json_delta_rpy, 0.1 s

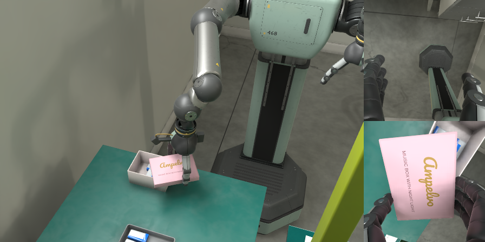R 719 -217 106, 3 -7 -100, -86 -52 1, 101, tips 0 -62 145, 23 57 147, 0 57 146, -23 57 146. L 408 220 300, 0 0 -100, 0 -100 0, 126, tips 0 76 145, 23 -74 147, 0 -74 147, -23 -74 147. Camera 1443 33 991, -70 -24 -67, -32 95 0

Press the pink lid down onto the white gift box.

{"right": {"position": {"x": -1.0, "y": -10.6, "z": 0.4}, "rotation": {"roll": -0.2, "pitch": -0.1, "yaw": -3.9}, "grip": 0.68}, "left": {"position": {"x": 0.0, "y": -0.1, "z": 0.0}}}
